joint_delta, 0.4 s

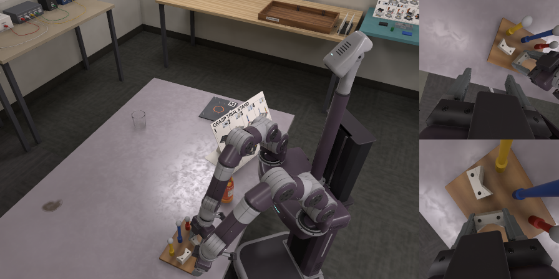R joints -30 40 25 88 -18 8 24, 494 48 43, 31 13 -94, 39 -92 0, 55. L joints 9 34 9 95 30 39 -64, 525 197 159, 17 -29 -94, -54 -83 15, 74. Torso joints 647. Base. Camera 692 813 1341, -23 -71 -67, -95 30 1

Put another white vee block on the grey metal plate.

R523397450594606558372490 L447523518483520465409500 B500500500
